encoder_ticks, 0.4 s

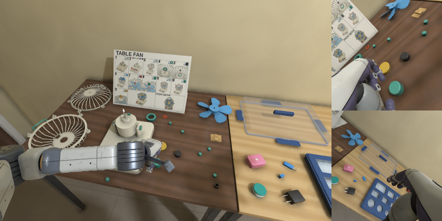R joints 96 116 -50 128 -72 91 -164, 279 -450 425, 0 0 -100, 100 0 0, 96, tips 15 -12 123, 21 106 124, 4 106 125, -13 107 122, -28 104 102. L joints 46 46 -76 128 20 -79 70, 441 112 60, 0 -1 -100, -99 17 0, 24, tips 17 -20 107, 17 -74 108, 7 -43 74, -10 -40 66, -21 -39 60. Torso joints 682. Base. Head 10 44. Camera 131 14 638, 71 13 -69, 17 -98 0
3141,3367,1484,3499,1225,3088,187,96,15,-12,123,21,106,124,4,106,125,-13,107,122,-28,104,102,2567,2567,1184,3499,2279,1153,2844,24,17,-20,107,17,-74,108,7,-43,74,-10,-40,66,-21,-39,60,682,0,0,2048,2162,2546

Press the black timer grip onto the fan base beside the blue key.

3141,3368,1484,3500,1225,3088,187,96,15,-12,123,21,106,124,4,106,125,-13,107,122,-28,104,102,2635,2408,1180,3306,2335,1199,2755,24,16,-20,107,17,-74,108,7,-43,74,-10,-40,66,-21,-39,60,682,0,0,2048,2162,2546
